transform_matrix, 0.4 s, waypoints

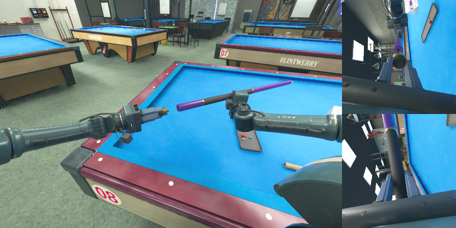R 523 -533 238, 81 -58 -8, -8 1 -100, 25. L 530 -171 241, 1 -100 -1, 27 1 -96, 26. Base. Head -24 36. Camera 110 -36 554, 74 -33 -59, -41 -91 0
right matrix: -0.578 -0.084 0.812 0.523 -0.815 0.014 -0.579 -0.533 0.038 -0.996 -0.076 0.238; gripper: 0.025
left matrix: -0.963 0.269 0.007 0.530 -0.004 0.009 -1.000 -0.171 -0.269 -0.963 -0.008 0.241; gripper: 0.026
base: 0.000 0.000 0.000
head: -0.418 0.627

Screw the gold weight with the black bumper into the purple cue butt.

right matrix: -0.577 -0.071 0.814 0.526 -0.816 0.008 -0.578 -0.512 0.035 -0.997 -0.063 0.239; gripper: 0.001
left matrix: -0.963 0.270 0.007 0.529 -0.005 0.008 -1.000 -0.171 -0.270 -0.963 -0.006 0.242; gripper: 0.000
head: -0.416 0.627
